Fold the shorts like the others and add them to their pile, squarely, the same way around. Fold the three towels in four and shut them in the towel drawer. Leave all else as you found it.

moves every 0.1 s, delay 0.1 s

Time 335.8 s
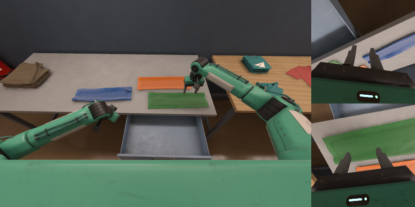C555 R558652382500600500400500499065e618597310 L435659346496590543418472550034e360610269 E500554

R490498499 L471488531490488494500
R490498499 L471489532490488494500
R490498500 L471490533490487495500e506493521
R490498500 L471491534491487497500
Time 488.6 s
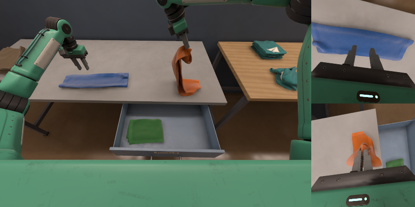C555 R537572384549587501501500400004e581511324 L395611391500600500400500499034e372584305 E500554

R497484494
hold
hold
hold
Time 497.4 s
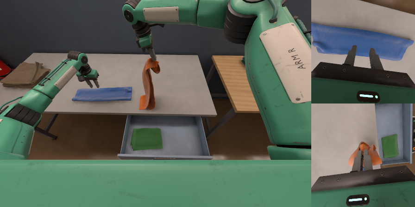C555 R501592386532595500500500400004e557526331 L395649391500600500400500499034e374598300 E500554

R523519498
R523520498500500502500
R522520499500500503500
R523519499500500503500
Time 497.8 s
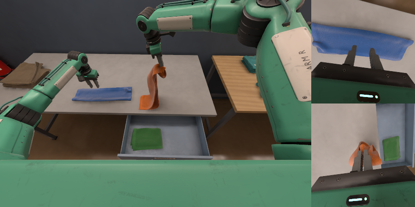C555 R511602386529596500500500400004e571530332 L395649391500600500400500499034e374598300 E500554

R523519498500500503500e518509501
R523519498e517509500
R522518499500500502500e517511500
R522520499500500503500e518512500
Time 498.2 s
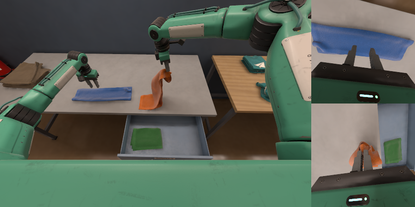C555 R520611386525597500500500400004e580533332 L395648391500600500400500499034e374598300 E500554

R523520499500500503500e518511499
R523519498500500503500
R522519499
R522519499500500502500
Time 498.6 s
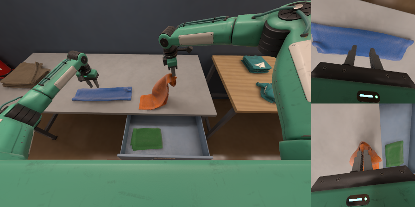C555 R529619386522598500501500400004e587536331 L395648391500600500400500499034e374598300 E500554

R523519498500500503500
R523519498500500503500
R523519497500500503500
R523519498e513510497
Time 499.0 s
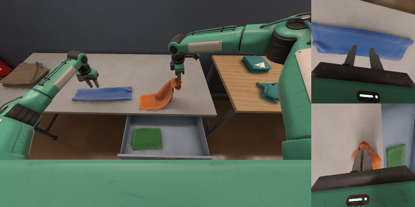C555 R538627386518598500501500400004e595541330 L395648391500600500400500499034e374598300 E500554

R523518498500500502500e514510496
R522518497500500503500e514510496
R523519497500500503500e514513496
R523519497500500503500
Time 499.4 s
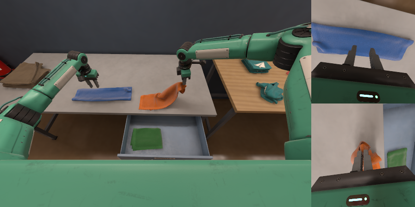C555 R547636386515599500501500400004e603545327 L395649391500600500400500499034e374598300 E500554

R523519498
R523518498500500502500
R522519498500500503500
R522519498500501503500
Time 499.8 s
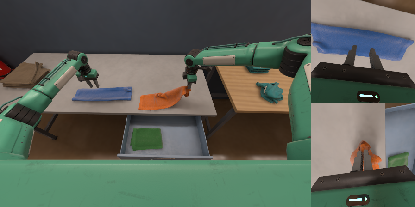C555 R557644385512599500501500400004e609550325 L395648391500600500400500499034e374598300 E500554

R522519497500500503500e509512496
R522518497500500503500
R522519497500500502500
R523520497500500502500
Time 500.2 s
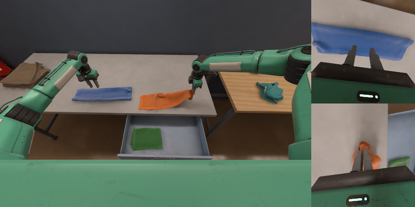C555 R566653385507600500500500400004e615554322 L395648391500600500400500499034e374598300 E500554

R522519498500500503500
R522519498500500503500
R521519498500500503500
R521519498
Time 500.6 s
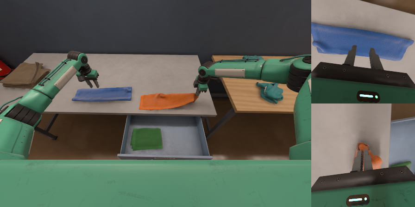C555 R577663385503600500500500400004e621562318 L395649391500600500400500499034e374598300 E500554

R521520498501500502500e504512496
R521520499
R521520498500500501500
R521520498
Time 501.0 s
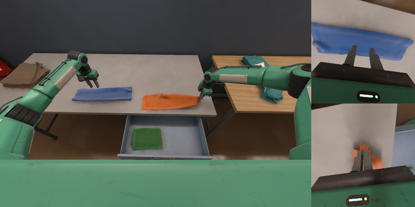C555 R585671384501600500500500400004e623565316 L395649391500600500400500499034e374598300 E500554

R521521499
R519519499
R512511499
hold
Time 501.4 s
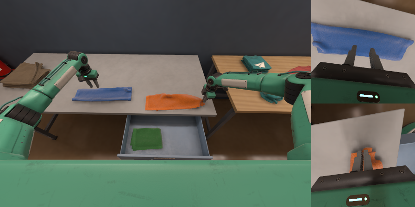C555 R593680384500600500500500400004e624572314 L395649391500600500400500499034e374598300 E500554

R501500499
hold
hold
L514500496500507500518
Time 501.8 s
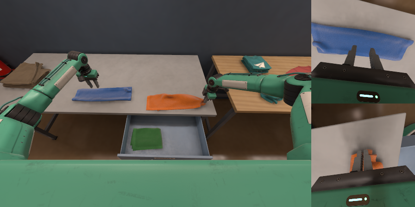C555 R594681384500600500500500400004e624572314 L395649391500600500400500499034e374598300 E500554

L528502493500514500500
L534504492500517500500
L534503493500517500500
L534504493500516500500
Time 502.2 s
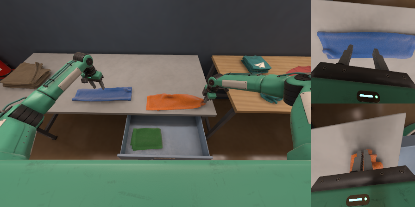C555 R594681384500600500500500400004e624572314 L406650389500600500402500518052e376600301 E500554

L533504492500516500500
L533504492500517500500
L534504493500517500500
L534505493500517499500
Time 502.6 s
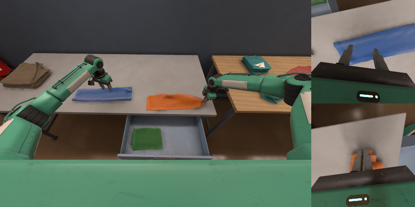C555 R594681384500600500500500400004e624572314 L420652386500600500409499542052e380603303 E500554

L533506493500516499500
L533506493500516500500
L533505493500517500500
L533506493500517500500
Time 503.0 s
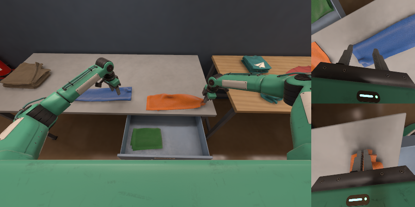C555 R594681384500600500500500400004e624572314 L433655384500600500420500560052e384605305 E500554

L533506494500516500500e516502511
L533506494500516500500e517501511
L533506494500517500500
L533506493500517500500
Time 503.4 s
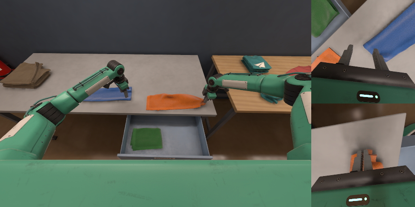C555 R594681384500600500500500400004e624572314 L447658382500600500438500578052e390606308 E500554

L533507493500516500500
L534507493500516499500
L534507493500517499500
L533507494500517500500
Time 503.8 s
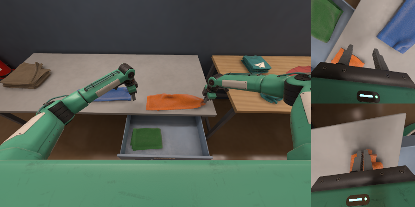C555 R594681384500600500500500400004e624572314 L462661380500600500459500591052e398608312 E500554

L532509494500516500500
L532511495500516500500
L531513495500516500500
L529518496500514500500
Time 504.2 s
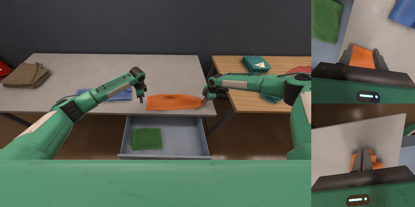C555 R594681384500600500500500400004e624572314 L476666377500600500483500599052e407609315 E500554

L525522497501511499500
L515515498501506499500
hold
hold
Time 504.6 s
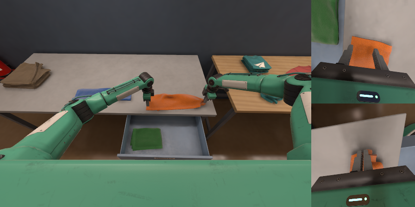C555 R594681384500600500500500400004e624572314 L486673377500600500499500600052e415612316 E500554

L498499499500500500500
L499501499
L499509499
L498518498
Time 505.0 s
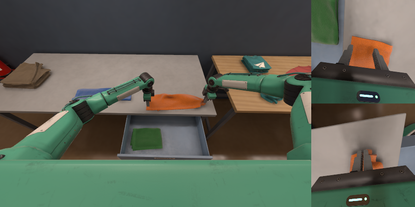C555 R594681384500600500500500400004e624572314 L486674377500600500499500600052e416612316 E500554

L497523498
L497521499
L498513499
hold
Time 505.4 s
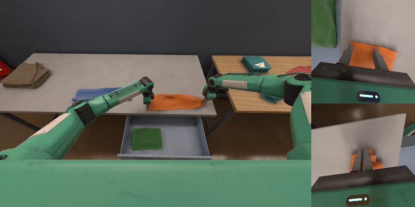C555 R594681384500600500500500400004e624572314 L485683376500600500499500600052e417615314 E500554

hold
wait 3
L499500499
L499501499
hold
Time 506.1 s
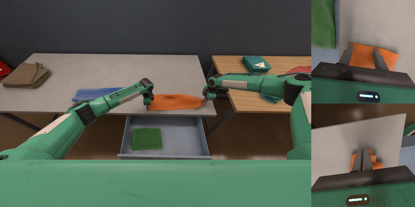C555 R594681384500600500500500400004e624572314 L486684376500600500499500600052e417615314 E500554

L500501499
hold
L499502499
R499499499 L499499499
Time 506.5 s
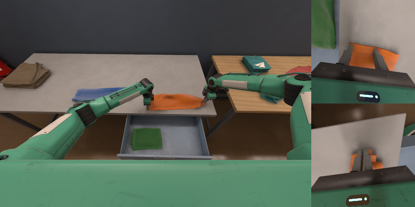C555 R594681385500600500500500400004e624572314 L486684376500600500499500600052e417615314 E500554

hold
hold
hold
hold
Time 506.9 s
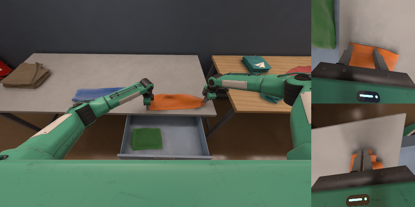C555 R594681384500600500500500400004e624572314 L485684376500600500499500600052e417615314 E500554

hold
hold
L499501499
L499502499
hold
hold
L499502499
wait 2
L499502499500500500490
L499502499500500500490
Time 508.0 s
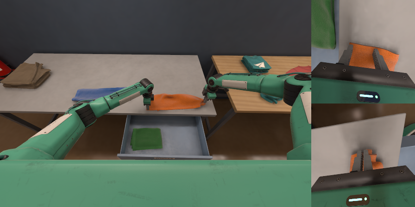C555 R594681385500600500500500400004e624572314 L485685377500600500499500600052e417616314 E500554

L499502499499500500490
L499502498499500500497
L499502498500500500504
hold
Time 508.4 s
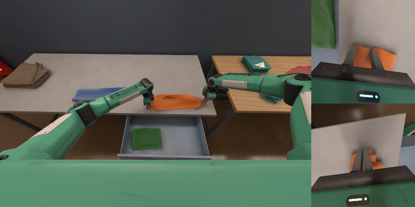C555 R594681385500600500500500400004e624572314 L486685377500600500499500600040e417616314 E500554

hold
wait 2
L499502499500500500490
L499502499500500500490
L499502499500501500490
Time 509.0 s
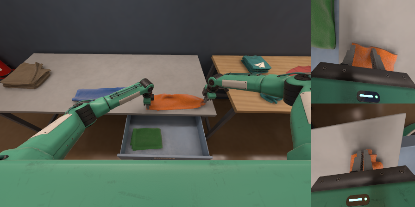C555 R594681385500600500500500400004e624572314 L486685377500600500499500600030e417616314 E500554

L499502498499501500494
L499503498499500500504
hold
L499502499
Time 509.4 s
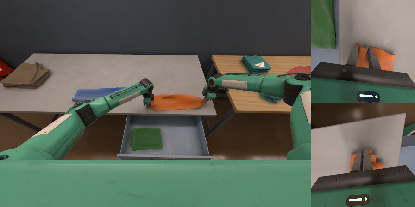C555 R594681385500600500500500400004e624572314 L486685377500600500500500600026e418616314 E500554

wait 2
L499502499500500500490
L499502499500500500490
L499502499500500500494
hold
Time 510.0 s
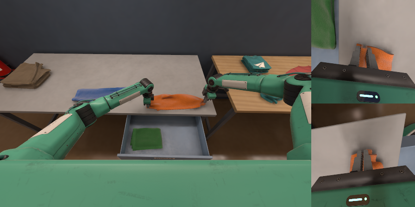C555 R594681385500600500500500400004e624572314 L486685377500600500500500600016e418615314 E500554

L499503498
hold
hold
L499502498500500500493
L499502498500500500493
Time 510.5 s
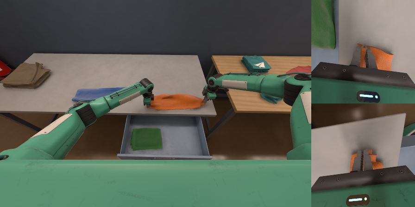C555 R594681385500600500500500400004e624572314 L486685377500600500500500600011e418616314 E500554

L499503498500500500494
L499503498500500500494
L499503499500500500495
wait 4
R499492500 L500494499
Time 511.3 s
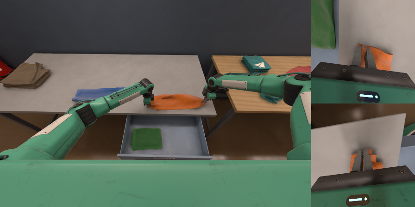C555 R594681385500600500500500400004e624572314 L486685377500600500500500600010e418616314 E500554

R498485501 L501485500
R497481502 L502479501
R497481502 L502477501499499500500
R497481503 L501478502
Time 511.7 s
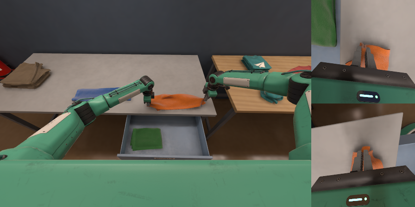C555 R593676385500600500500500400004e625570313 L486678377500600500500500600010e417614315 E500554

R497482503 L500478504
R497483504 L500479505
R498482505e496491504 L500479506
R498482505 L500479506
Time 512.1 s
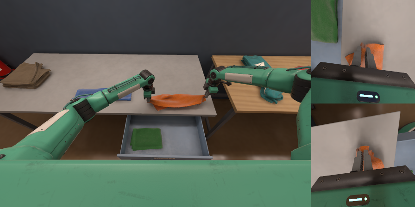C555 R593668388500600500500500400004e626565314 L487669379500600499499501600010e417610318 E500554

R498482505 L500480507
R498483506 L500480508
R499484506 L499481509
R499489504 L499488506
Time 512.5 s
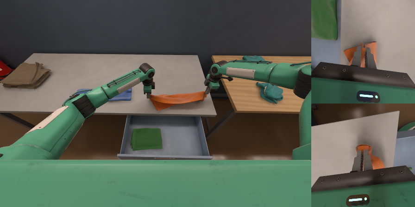C555 R592662390500600500500500400004e625563314 L487661383500600499499501600010e418607320 E500554

R499495501
hold
hold
hold
